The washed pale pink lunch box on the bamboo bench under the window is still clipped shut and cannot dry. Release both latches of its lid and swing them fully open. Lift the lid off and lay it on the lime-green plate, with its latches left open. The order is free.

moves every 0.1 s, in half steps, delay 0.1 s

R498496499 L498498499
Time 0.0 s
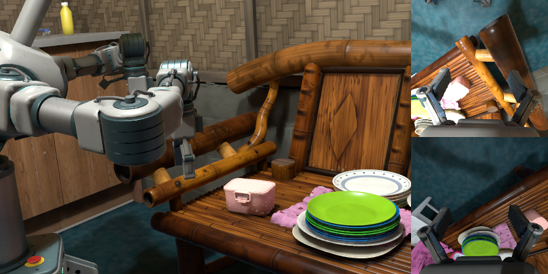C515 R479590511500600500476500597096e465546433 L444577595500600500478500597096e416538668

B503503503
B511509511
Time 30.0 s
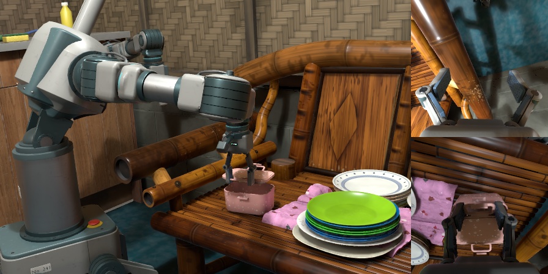C515 R513618571500600501411500545052e503546492 L450577661500600500453500588096e404538724

hold
R510492492
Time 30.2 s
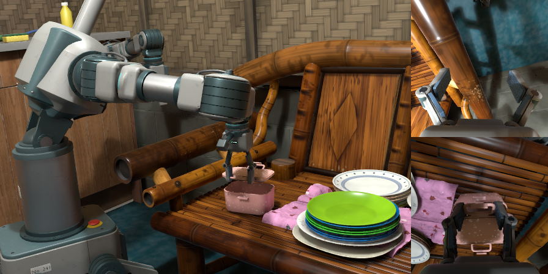C515 R513617571500600501411500545052e503546492 L450577661500600500453500588096e404538724

R523488482
R539486468
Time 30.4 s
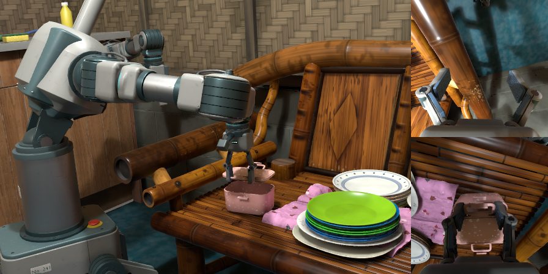C515 R514617570500600501410500544052e503546491 L450577661500600500453500588096e404538724

R550484458
R561484448
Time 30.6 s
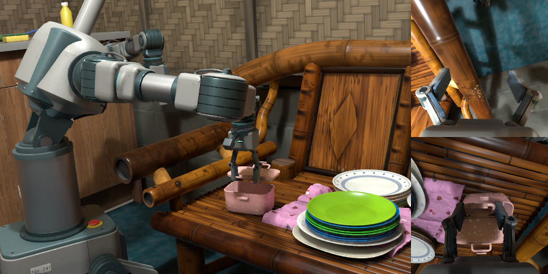C515 R518616567500600501410500545052e501545489 L450577661500600500453500588096e404538724

R570486442e486490482
R573490440e490488486
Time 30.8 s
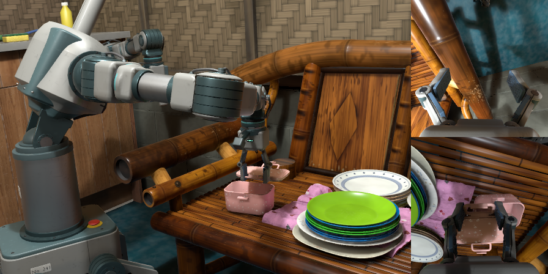C515 R525614561500600501410499545052e499544486 L450577661500600500453500588096e404538724

R574490438
R574494438
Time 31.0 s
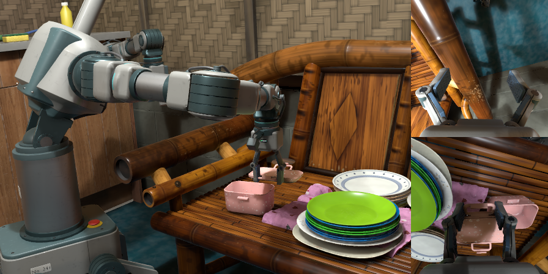C515 R534613554500600501411499545052e497542483 L450577661500600500453500588096e403538724

R574496438
R573498440
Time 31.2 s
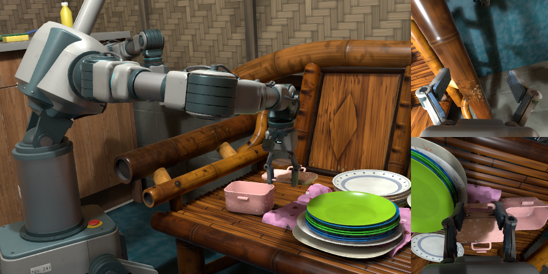C515 R542613547499600501410499545052e496542482 L450577661500600500453500588096e403538724

R573500440
R573506440
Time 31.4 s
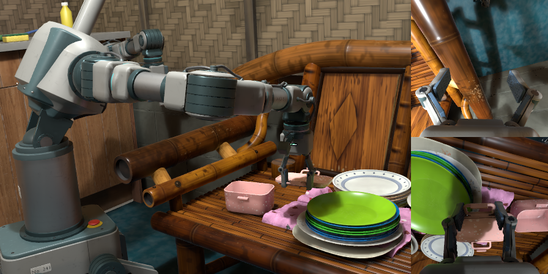C515 R550613540499600501411499545052e496542482 L450577661500600500453500588096e403538724

R571510440
R564514448e521504527
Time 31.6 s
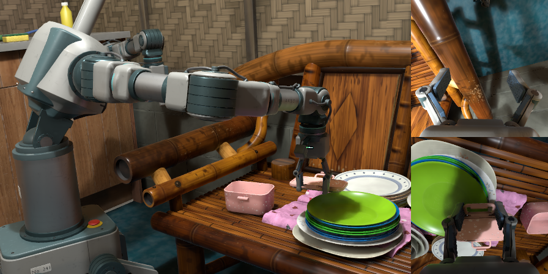C515 R559614534499600501410499545052e497543483 L450577661500600500453500588096e403538724

R553516458
R538514470
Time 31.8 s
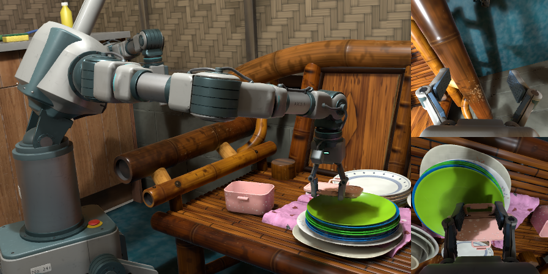C515 R566616527499600501411499545052e499543486 L450577661500600500453500588096e403538724

R524514480
R513506491
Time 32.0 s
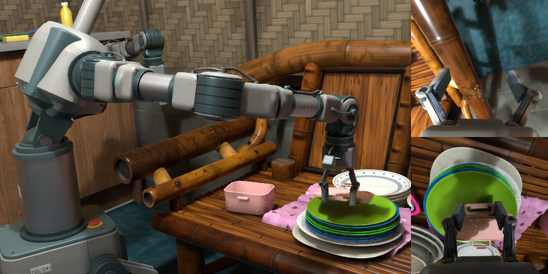C515 R571619523499600501411499545052e500544488 L450577661500600500453500588096e403538724

hold
hold
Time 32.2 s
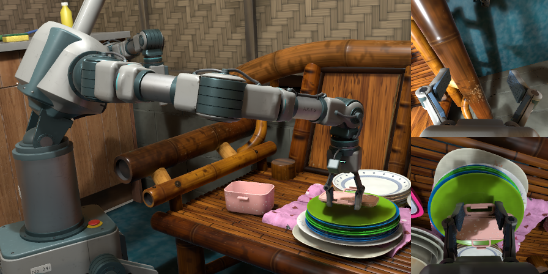C515 R573620522500600501411499545052e501545489 L450577661500600500453500588096e403538724

hold
hold
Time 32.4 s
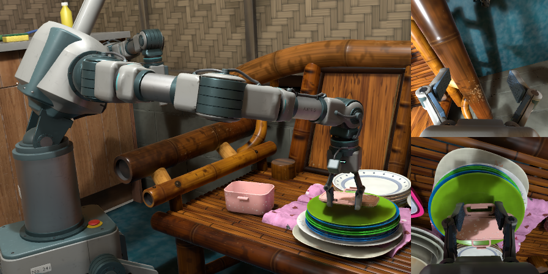C515 R573620522500600501410500545052e501545489 L450577661500600500453500588096e403538724

R496496502
hold
hold
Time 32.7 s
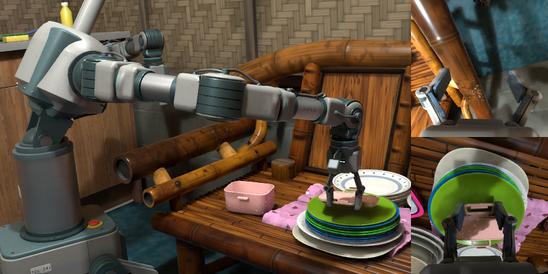C515 R573620522500600501410500545052e501545489 L450577661500600500453500588096e403538724

hold
R501506498499500502500
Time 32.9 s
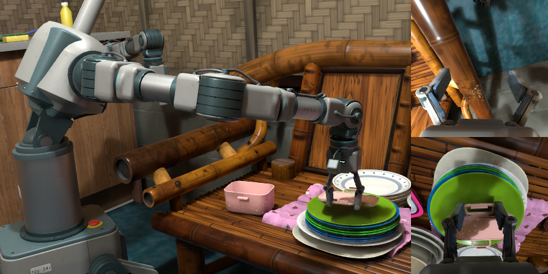C515 R573620522500600501410500545052e501545489 L450577661500600500453500588096e403538724

R502520497496500502500
R502528497494500501500
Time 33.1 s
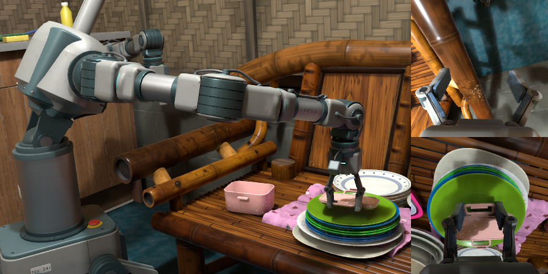C515 R573622522499600500411499545052e501545490 L450577661500600500453500588096e403538724

R502526497494500501500
R500520496494500501500
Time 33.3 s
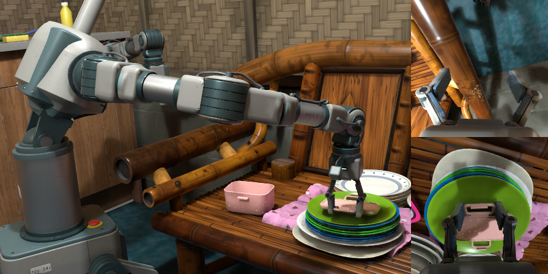C515 R573625522498600498411499545052e503547491 L450577661500600500453500588096e403538724

R498514499496500500513
R498504499497500501500
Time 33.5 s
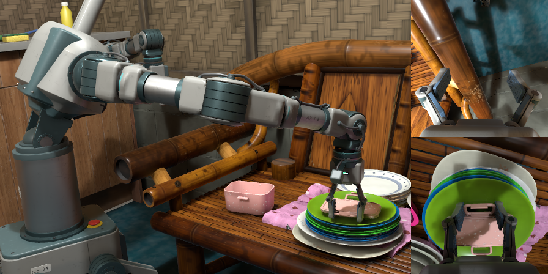C515 R574628521498600496411500545053e503548493 L450577661500600500453500588096e403538724

hold
hold
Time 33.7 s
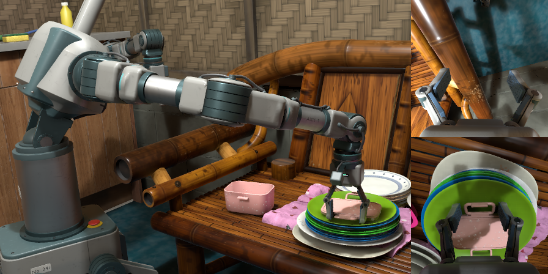C515 R574629521497600495411500545065e504548494 L450577661500600500453500588096e403538724

hold
R497496501
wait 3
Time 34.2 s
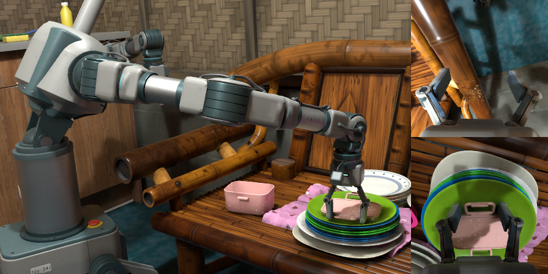C515 R574629521497600495411500545065e504548494 L450577661500600500453500588096e403538724

R497482501
R497468501500500500514
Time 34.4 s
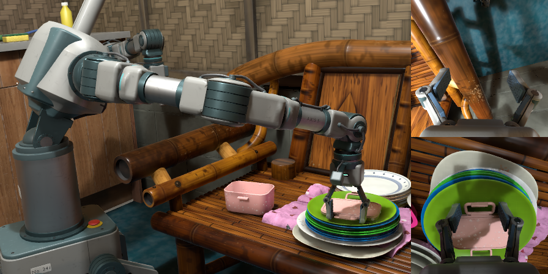C515 R574628521497600495411500545065e504548494 L450577661500600500453500588096e403538724

R497450501
R499436502
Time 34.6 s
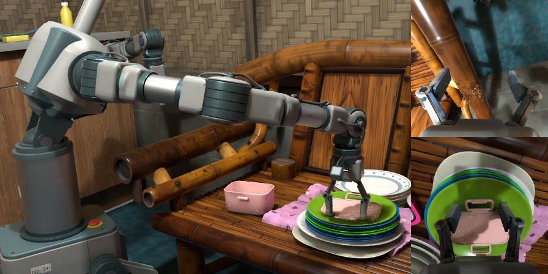C515 R573625521497600495411500545073e503547493 L450577661500600500453500588096e403538724

R499428502e501476498
R497430501e503476499
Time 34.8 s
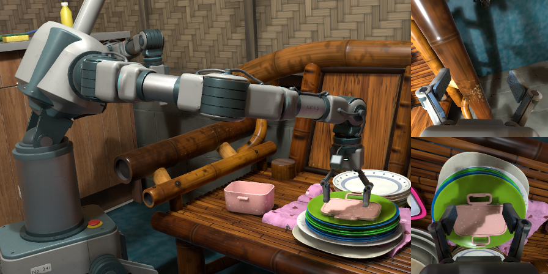C515 R574617521497600495410500545079e503545491 L450577661500600500453500588096e403538724

R497440501e502484501
R497456501e504490505
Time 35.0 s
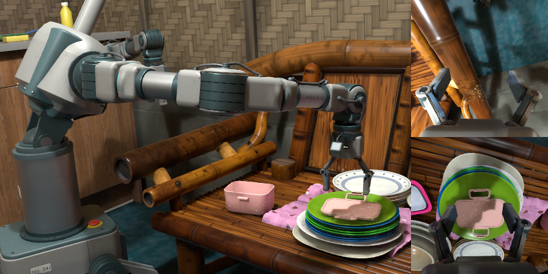C515 R574610521498600495411500545079e502542490 L450577661500600500453500588096e403538724

R497474501
hold
